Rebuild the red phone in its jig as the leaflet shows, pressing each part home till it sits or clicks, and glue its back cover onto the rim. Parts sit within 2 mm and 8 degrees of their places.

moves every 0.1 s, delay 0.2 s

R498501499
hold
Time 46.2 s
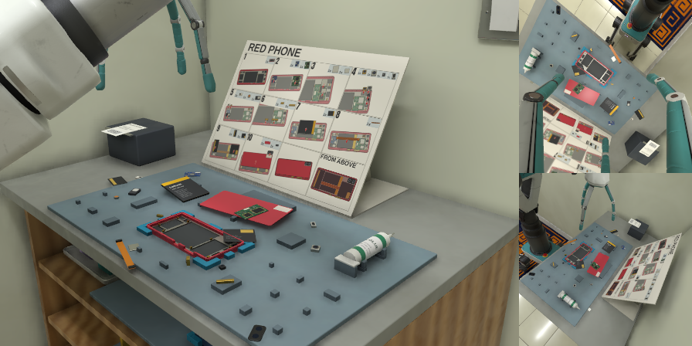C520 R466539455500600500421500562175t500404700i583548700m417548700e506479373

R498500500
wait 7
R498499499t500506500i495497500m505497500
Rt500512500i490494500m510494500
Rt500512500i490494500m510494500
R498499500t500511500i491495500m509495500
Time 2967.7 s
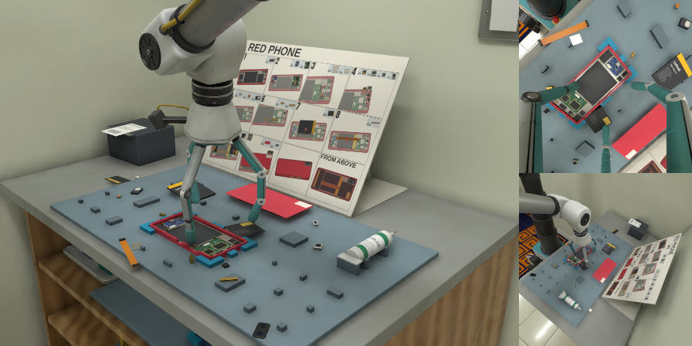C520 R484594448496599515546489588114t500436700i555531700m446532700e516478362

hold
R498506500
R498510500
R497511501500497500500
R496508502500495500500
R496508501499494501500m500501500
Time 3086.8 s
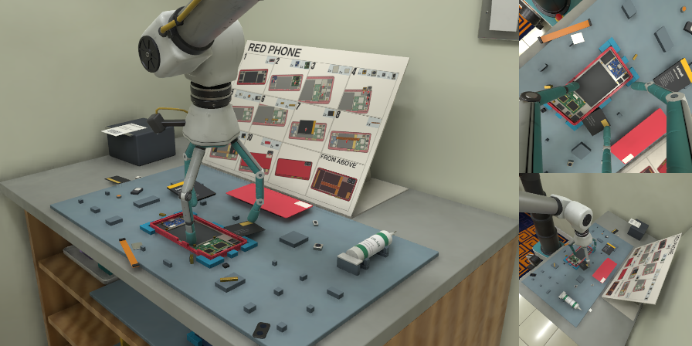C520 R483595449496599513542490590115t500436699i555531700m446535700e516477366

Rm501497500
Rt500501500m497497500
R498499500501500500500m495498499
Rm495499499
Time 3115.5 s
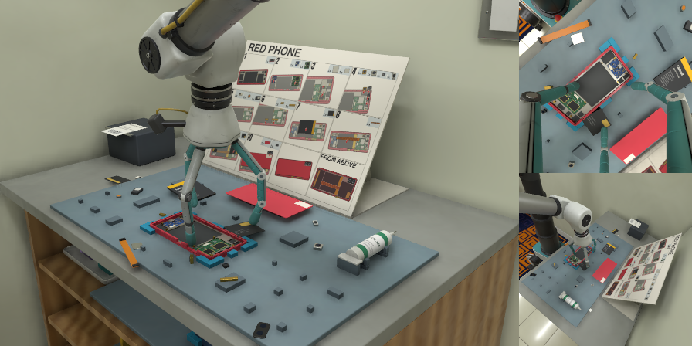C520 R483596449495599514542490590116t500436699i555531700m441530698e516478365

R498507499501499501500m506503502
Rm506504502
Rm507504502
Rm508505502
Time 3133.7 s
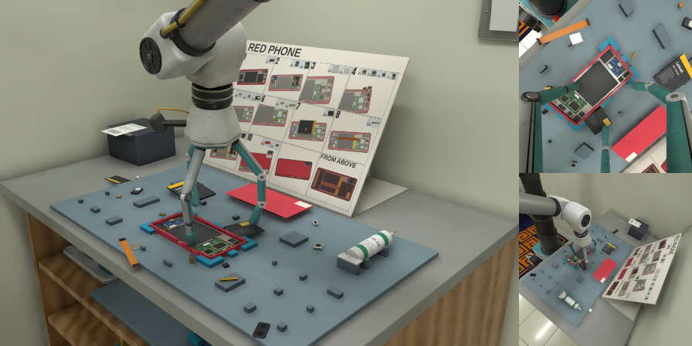C520 R483595448496599514545489589115t500436700i555531700m444532699e516477364

Rm504503501
Rm505503501
Rm506504501
hold
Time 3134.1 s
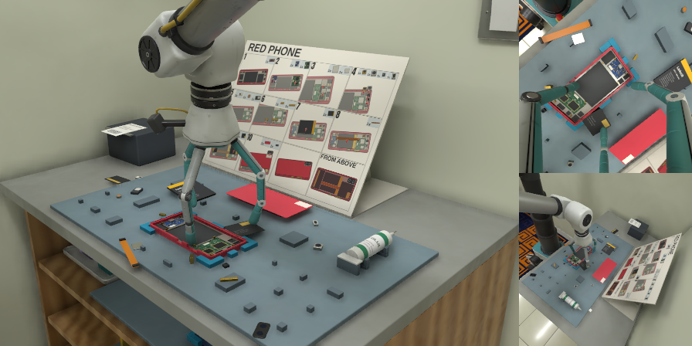C520 R483595449496599513542490590116t500436699i555531700m441530699e516477366

R498508499m507504502
Rm507505502
Rm508505502
hold
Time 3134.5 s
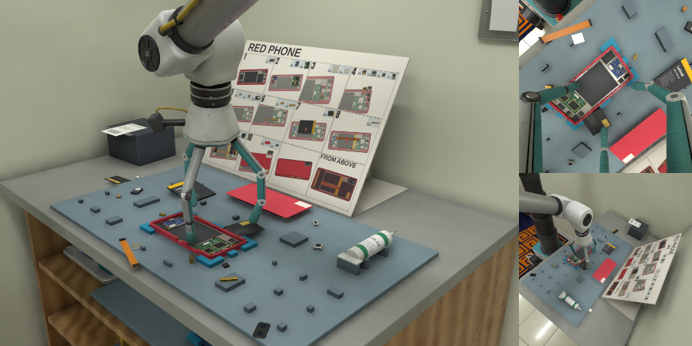C520 R483595449496599513542490590116t500436699i555531700m442530698e516477366

Rm508505502
hold
Rm507504502
Rm507503502
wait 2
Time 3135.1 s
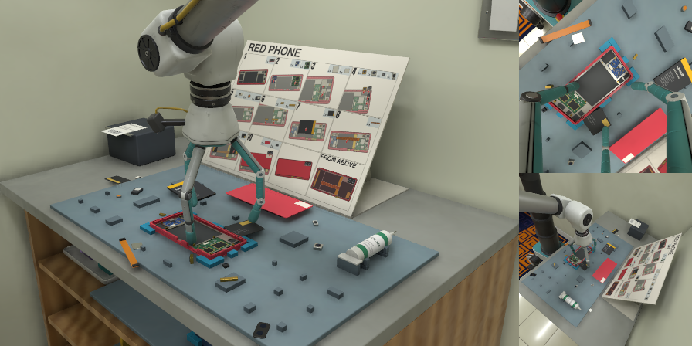C520 R483595449496599513542490590116t500436699i555531700m445533699e516477366

Rm505501501
R498505498501501502500
R500500497501504501500m504500501
R500497497502505501500t500501501m504499501
R499496498m502497501
Rm499497500
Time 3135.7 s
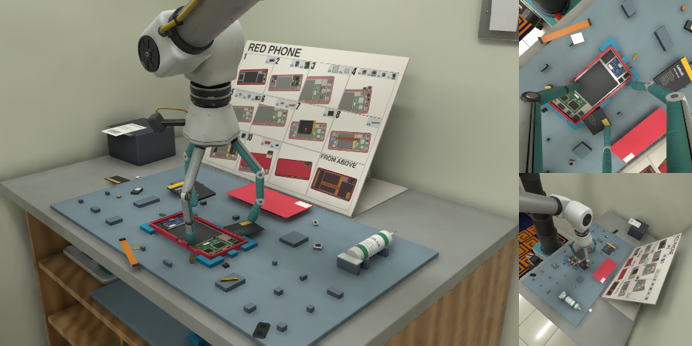C520 R483595449497599513543490590115t500436700i555531700m448536700e516477365

Rt500500499m497498499
Rm496499499
Rm496499499
R499501499
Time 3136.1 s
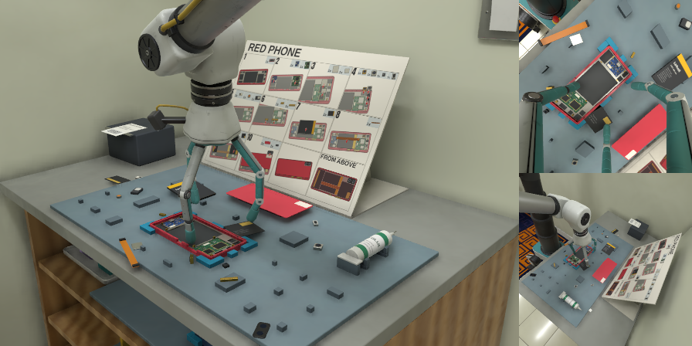C520 R484594448496599515546489588113t500436700i555531700m449533700e517477363

R499505499m499500500
R499510499499499500500e499501508
R497511500499497500500
R496508501499494501500
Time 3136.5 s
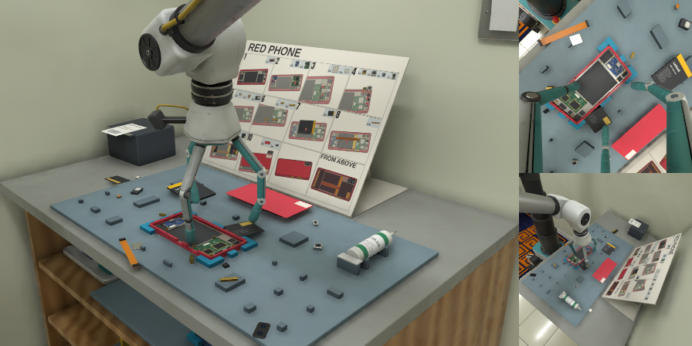C520 R484594448496599515546488588114t500436699i555531700m445532700e517477363

R496507501
hold
Rt500500501m504503501
hold
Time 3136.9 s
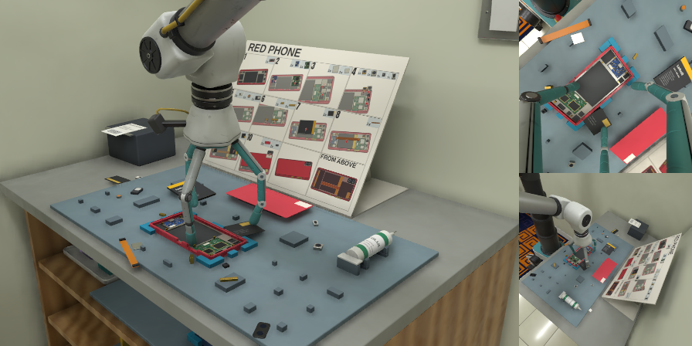C520 R483595449495599514542490590116t500436699i555531700m442530699e516477365

Rm505504501
R498508499m506505501
hold
Rm507506502
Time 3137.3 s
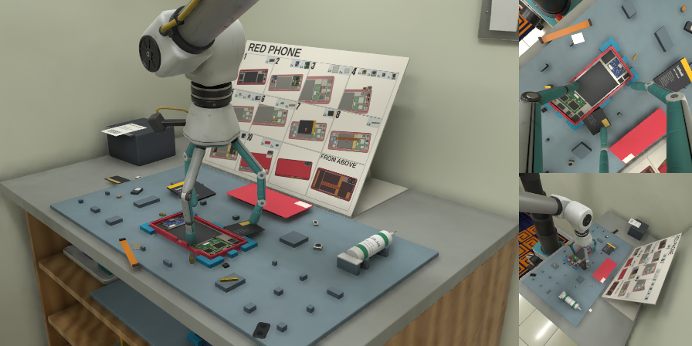C520 R483595449496599513542490590116t500436700i555531700m441530699e516477366

Rm507506502
Rm508506502
R497509499501498502500m508506502
hold
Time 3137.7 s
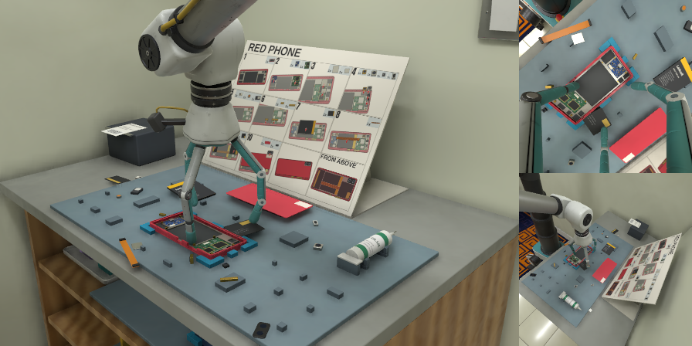C520 R483595449496599513542490590116t500436700i555531700m442531699e516476366

hold
Rt500501500
Rm506502501
R498509499
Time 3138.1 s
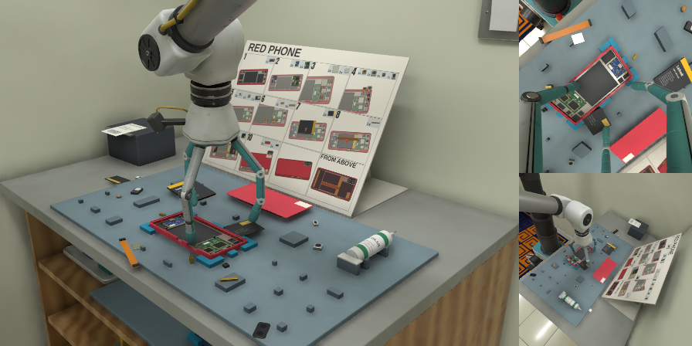C520 R483595449496599513542490590116t500435699i555531700m445534700e516476366

hold
R498508498t500502501m505500502
R499503497501502501500m504499502
R500498497501505501500
R500497497m503497501
R499497498501503501500m500496500
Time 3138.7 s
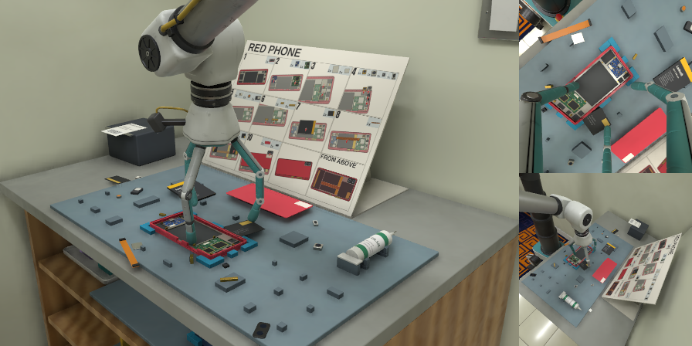C520 R483595449496599513543490590115t500436700i555531700m448536700e516477366

Rt500499499m498497499
Rm497498499
Rm496500499
hold
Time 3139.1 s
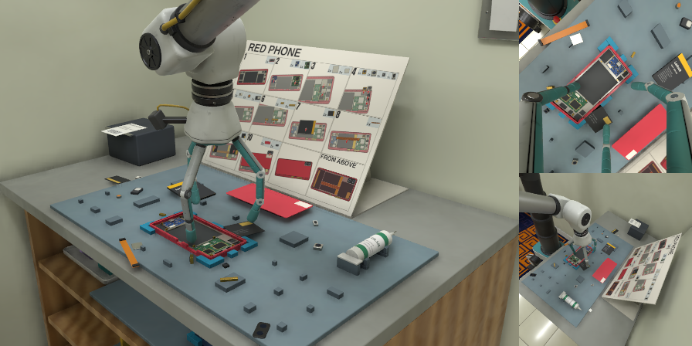C520 R484594448496599514546489588112t500437700i555531700m448532700e517477364

R498503499
R498508499
R498511499500498500500
R496510501500495500500
R496507501500494501500
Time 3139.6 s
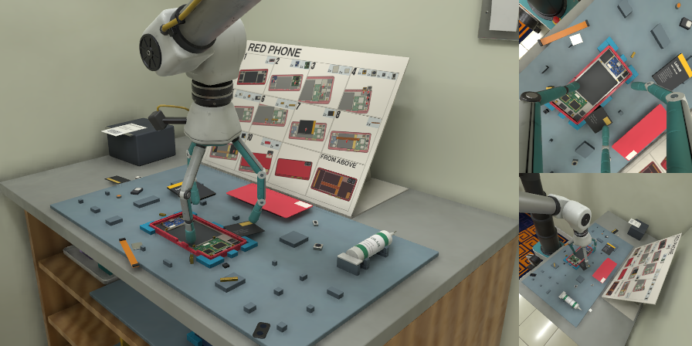C520 R484595448496599514546489588115t500436699i555531700m445532700e517477364

Rt500500501
R498507500
Rm504503501
hold
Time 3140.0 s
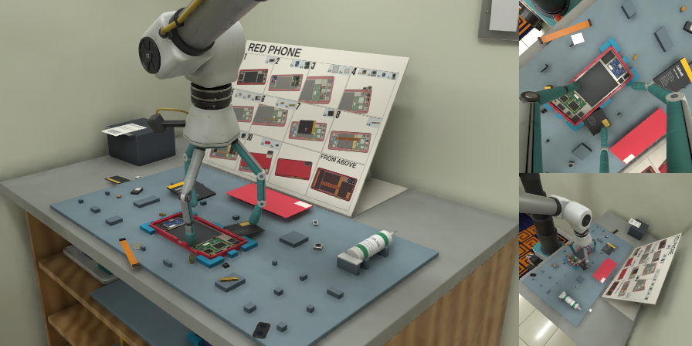C520 R483595449496599514542489590116t500436699i555531700m441530699e516477365

Rm506504502
hold
Rm507505502
hold
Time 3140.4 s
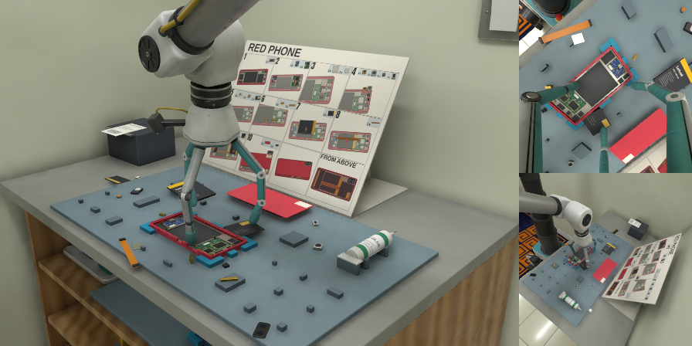C520 R483595449496599513542489590116t500436700i555531700m441530698e516477365

Rm508505502
R498510499501498502500m508506502
Rt500501500m509506502
hold
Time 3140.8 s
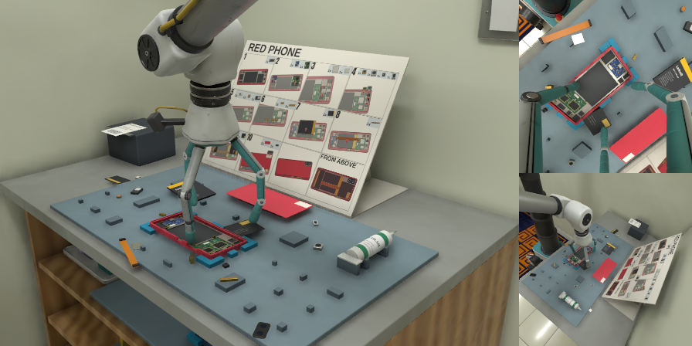C520 R483595449496599513542490590116t500436700i555531700m442530699e516477365

hold
Rm508504502
Rm508503501
hold
R498509499
R499506499501500502500t500501501m506501501
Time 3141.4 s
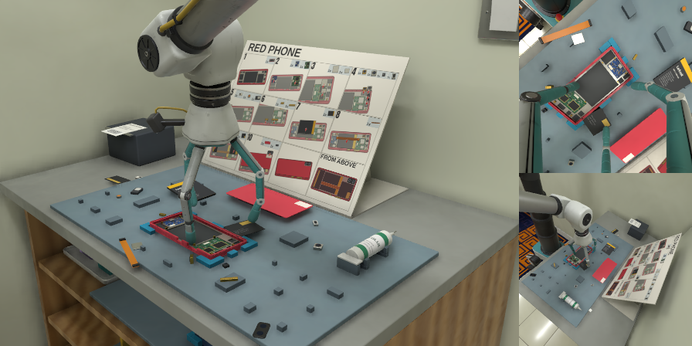C520 R483595449496599513542490590116t500436699i555531700m445534699e516477366

R500500498501503501500m505500502
R500497497501504501500m504499502
R500497497m503498501
R498497498501502501500m500497500
Rt500499500m499497500
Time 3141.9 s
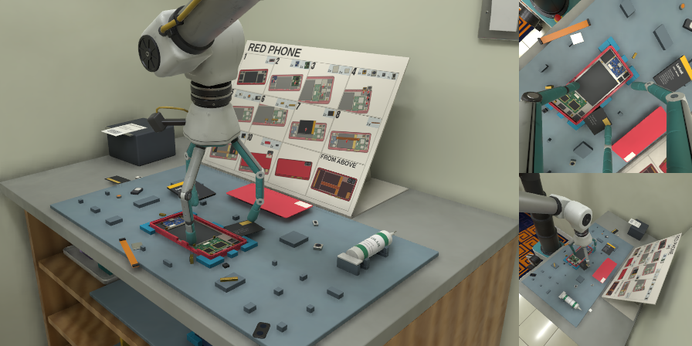C520 R484595448496599514544489589113t500436700i555531700m450536701e516477364

Rm496498499
Rm495499499
R499501500
R499506499e500499504
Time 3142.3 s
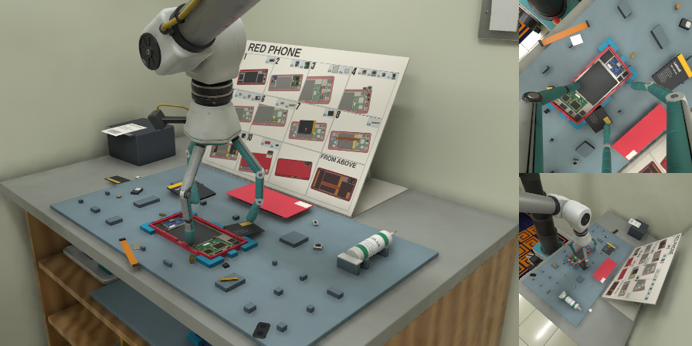C520 R483594448496599514546489588113t500436700i555531700m449532701e517477363

R499510500500499500500
R497511500500496500500
R496508501500494500500
R496508501500494501500t500501500m500501500
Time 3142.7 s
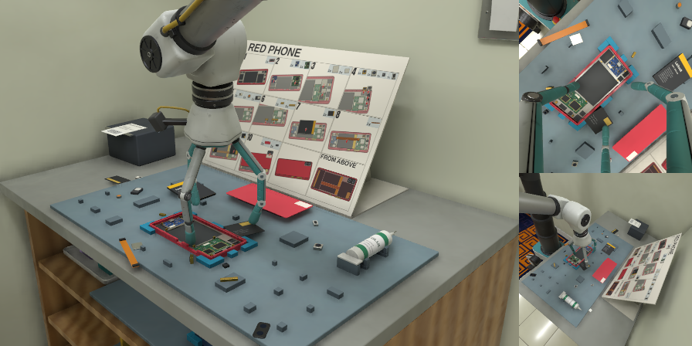C520 R484595448496599515546489588115t500436700i555531700m445532700e517477364

hold
Rt500501500m503503501
Rm504503502
Rt500502500m505504502
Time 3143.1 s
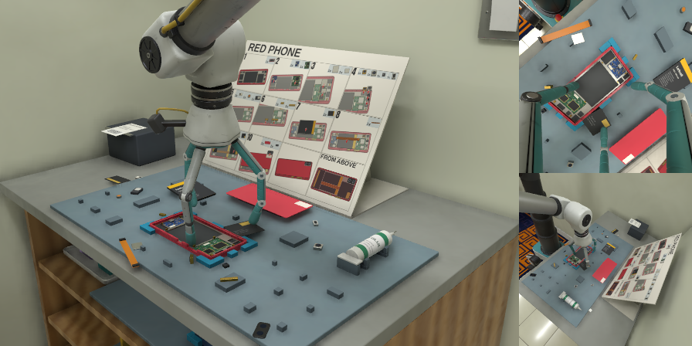C520 R483595449495599514541489590117t500435700i555531700m441530698e516477365

hold
Rm505503502
Rt500503501m505503502
Rm505502502
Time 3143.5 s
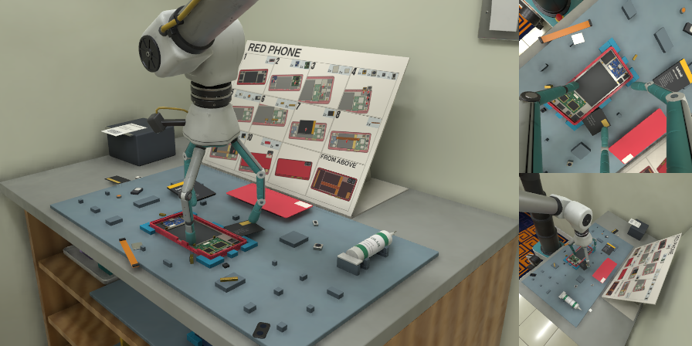C520 R483595449496599514541489590117t500435699i555531700m442532699e516476366

hold
Rm505502501
Rt500504500m505502501
Rm505501501
Rt500504501m505501501
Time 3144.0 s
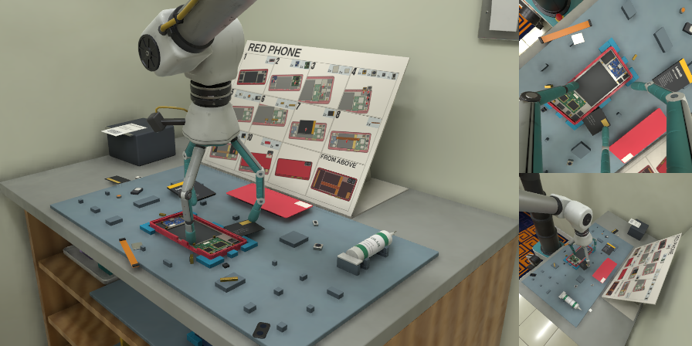C520 R483595449496599513541489590117t500435699i555531700m444533699e516476366

Rt500504501
hold
Rm504500502
R498508498t500504501
R499503497501502501500m504499502
R500498497501505501500
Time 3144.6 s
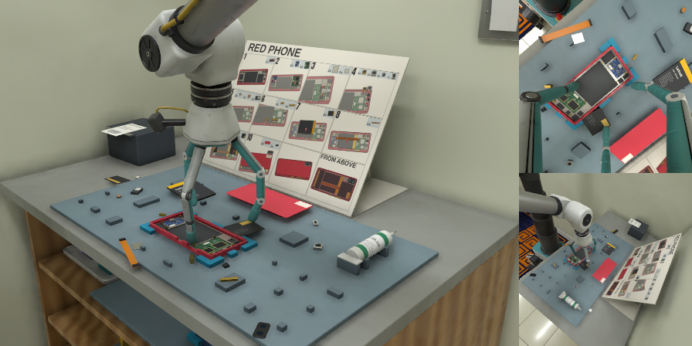C520 R483595449496599513541489591116t500436699i555531700m445534699e516476366

R500497497501505501500m503498501
Rm501497500
Rt500498500m499498500
Rt500497499m498499499
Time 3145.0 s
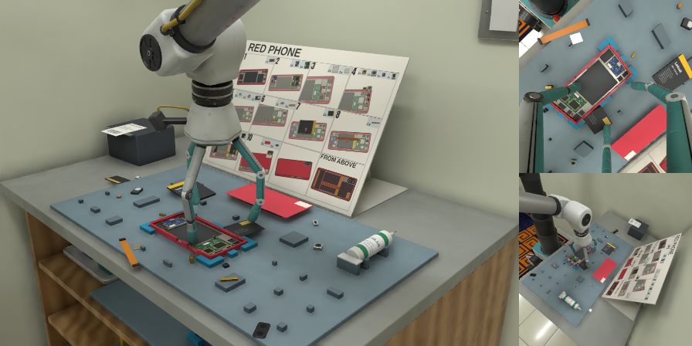C520 R484594448496599514545489589111t500439700i555531700m449533701e517476364

Rm497500499
Rm497500499
R498503499
R498508499
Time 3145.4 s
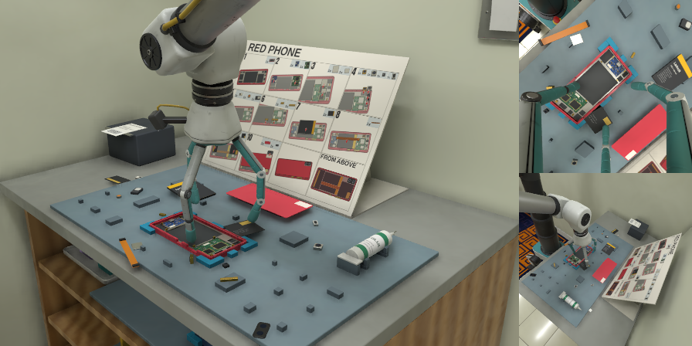C520 R484594448496599515546489588114t500436699i555531700m446532700e517476363

R498511500500499500500
R497509501500496500500
R496508501500494501500
Rt500500501m500502501
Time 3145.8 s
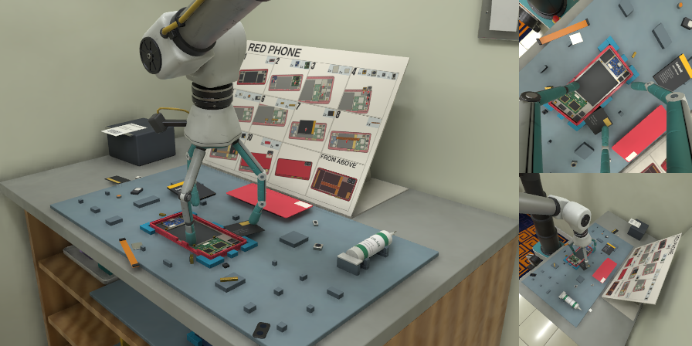C520 R484595448496599515545489589115t500436699i555531700m444531699e517477364

R498508500500497501500m502503501
R498509500m504504502
Rm505505502
hold
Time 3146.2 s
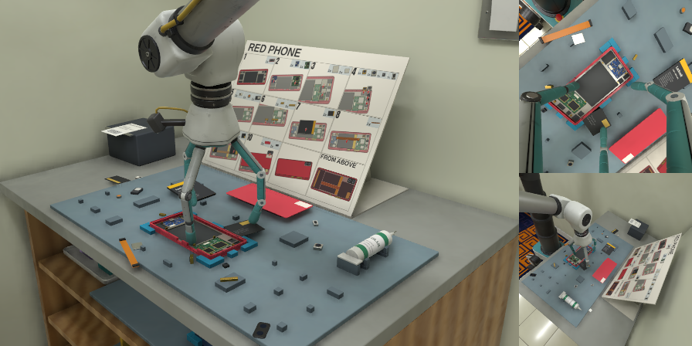C520 R483595449496599514542489590116t500436699i555531700m441529698e516477365

Rm506506502
Rm507506502
Rm504503501
hold
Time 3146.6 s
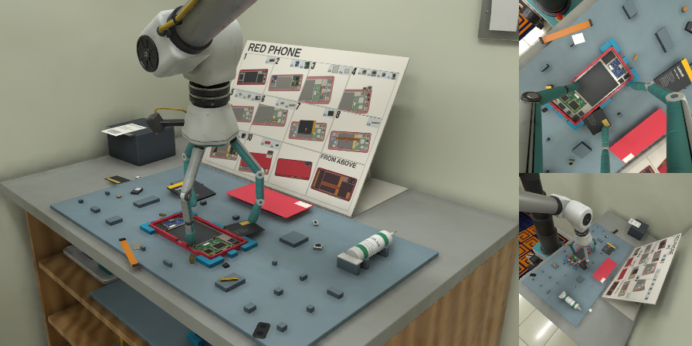C520 R483595449497599513542490590116t500435699i555531700m444532699e516477366

Rt500502500
Rm504503501
hold
Rt500502501m505502501
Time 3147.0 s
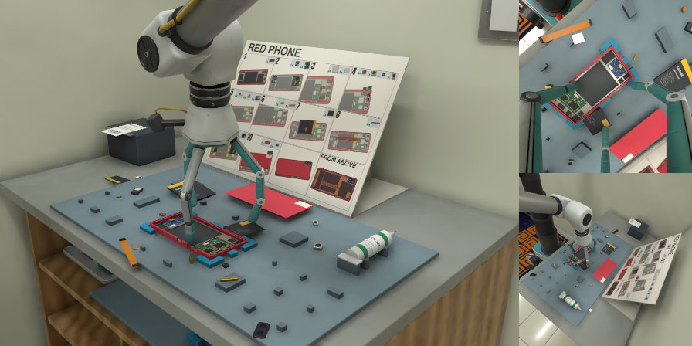C520 R483595449497599513541490590116t500435699i555531700m444532699e516477366

hold
hold
Rt500503501m505502502
hold
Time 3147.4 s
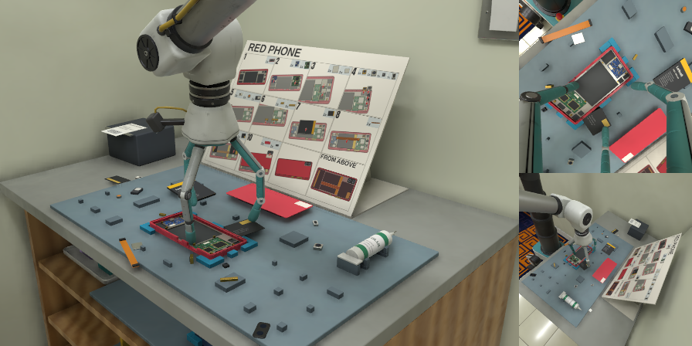C520 R483595449497599513541489590116t500435699i555531700m445533699e516477366

R499507498501501502500m503501502
R500501497502504502500
R501498497502505502500m503500502
hold
Rm499497500
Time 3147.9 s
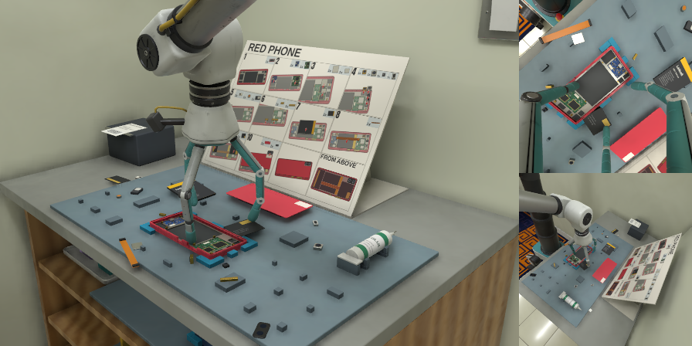C520 R483595448497599513543490590115t500436700i555531700m446534700e516477365

Rt500499500m498498499
Rt500498499m497499499
hold
hold
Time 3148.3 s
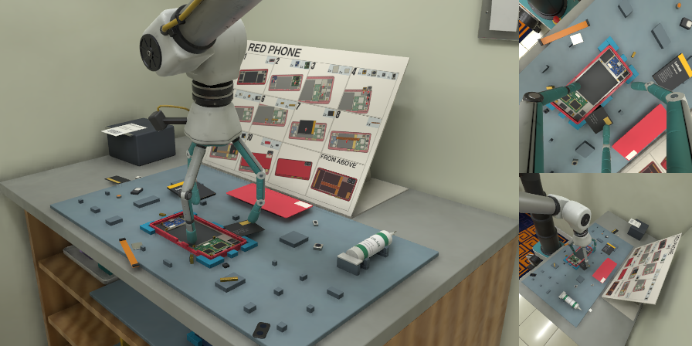C520 R484594448496599515546489588113t500437700i555531700m447532700e517477363

R498505500
R498509500e499502507
R497510501500497500500
R496508501499494500500
hold
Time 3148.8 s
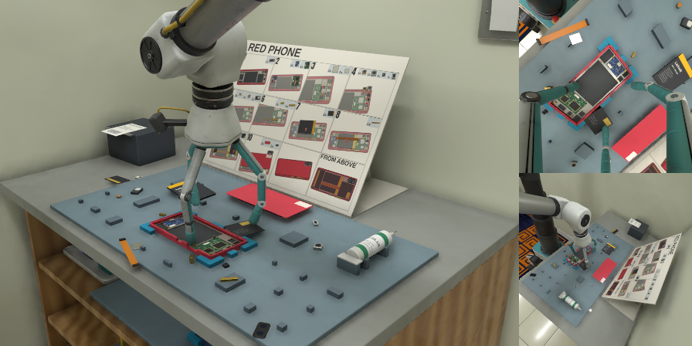C520 R484595448496599515546489588115t500435699i555531700m445532700e517477363

R497509500500496501500t500501501
hold
Rm505504501
hold
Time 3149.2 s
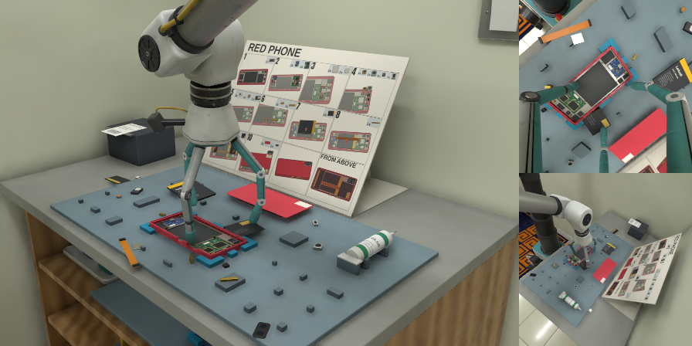C520 R483595449496599514542489590117t500435699i555531700m441529699e516476366

Rt500502501m506504502
Rt500501500m504502501
Rt500502500
R498508499m504502501
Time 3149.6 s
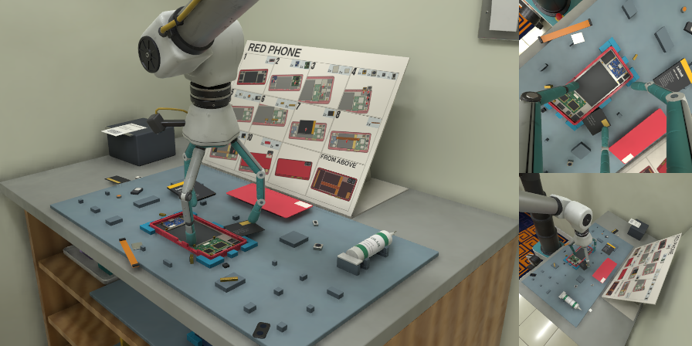C520 R483595449496599513541489590116t500435700i555531700m443532699e516477366

Rm504502502
Rt500502501
Rm505502502
hold
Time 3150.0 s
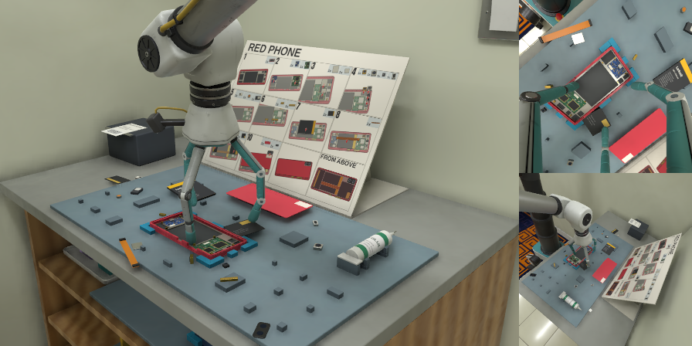C520 R483595449496599513541489590116t500435699i555531700m443532699e516476366

hold
Rm503500502
hold
hold
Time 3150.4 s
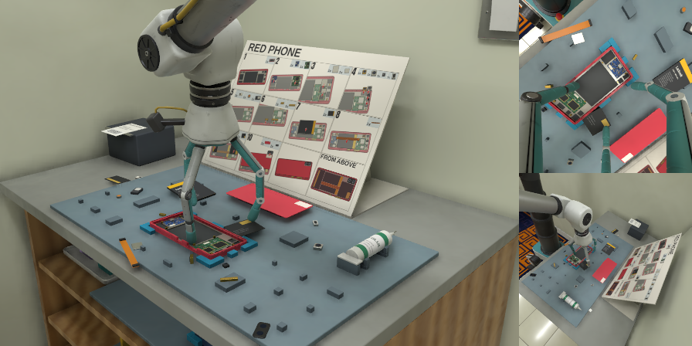C520 R483595449496599513541489590115t500435700i555531700m445533699e516476366

Rt500502501
Rm502499501
Rt500503500
Rm501499501
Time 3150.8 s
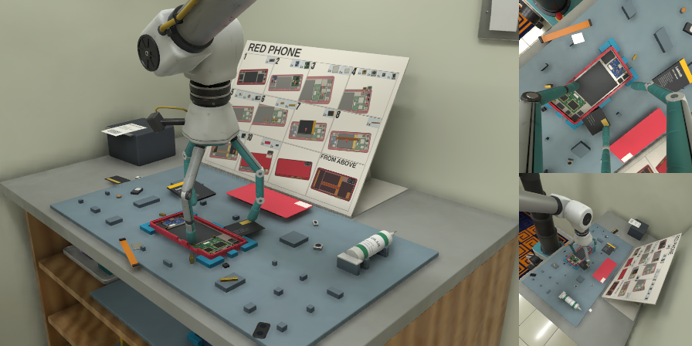C520 R483595449496599513541489591115t500435700i555531700m445533700e516476366

hold
hold
hold
hold
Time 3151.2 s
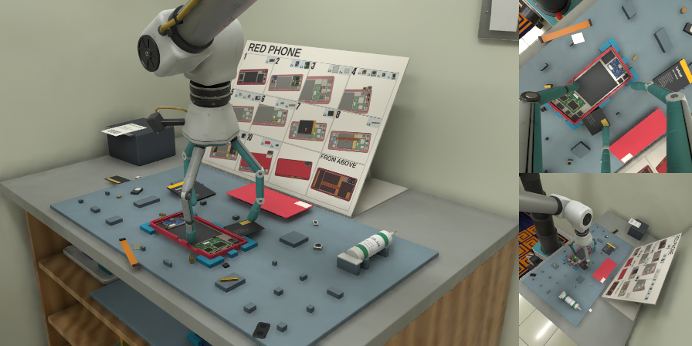C520 R483595449496599513541489591115t500436699i555531700m445533699e516476366

R499503497501502502500t500502501m501498501
R500497497501504501500
R500497497501504501500t500502501
hold
Rt500499500m499499501
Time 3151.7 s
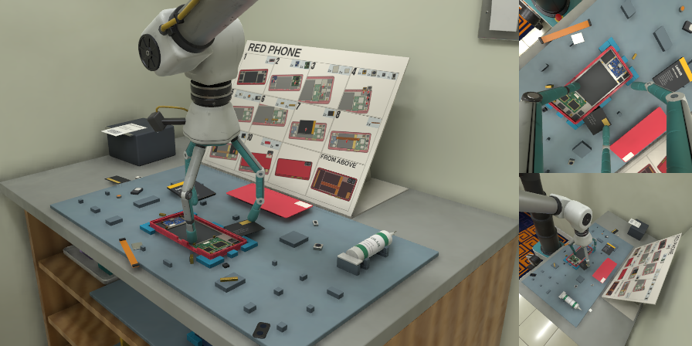C520 R483595449496599514543489590113t500438700i555531700m446532700e517476365

Rt500498499m499499500
Rm499501499
hold
hold
